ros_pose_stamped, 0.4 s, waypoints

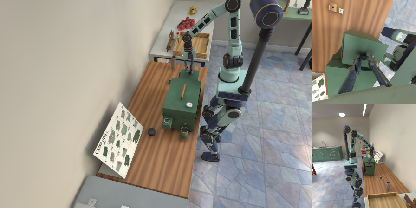R 325 -31 265, -14 15 -98, -87 -50 5, 21. Base. Camera 216 1275 1304, 20 -65 -74, -97 -25 -5
pose: {position: {x: 0.3251, y: -0.0305, z: 0.2649}, orientation: {x: -0.860, y: 0.501, z: 0.098, w: 0.028}}
gripper: {position: 0.0207}
base: {forward: 0.0000, left: 0.0000, turn_left: 0.000}

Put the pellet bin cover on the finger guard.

pose: {position: {x: 0.3372, y: -0.0255, z: 0.2509}, orientation: {x: -0.860, y: 0.501, z: 0.096, w: 0.028}}
gripper: {position: 0.0005}
base: {forward: 0.0001, left: -0.0005, turn_left: 0.000}
